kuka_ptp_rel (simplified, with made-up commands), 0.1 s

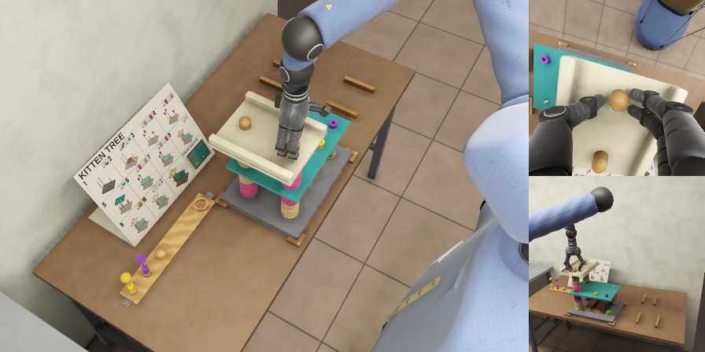R joints 117 43 -121 124 -70 10 55, 633 -230 375, -1 0 -100, -36 93 0, 38, tips 0 -31 177, 15 30 178, -15 30 178. Torso joints 793. Base. Camera 112 474 1501, 37 -42 -83, -76 -65 -1

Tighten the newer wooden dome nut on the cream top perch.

PTP_REL {A1 0.83, A2 -0.37, A3 -0.87, A4 -0.01, A5 0.67, A6 0.36, A7 -10.12}
SET_torso({t1 -2.3})
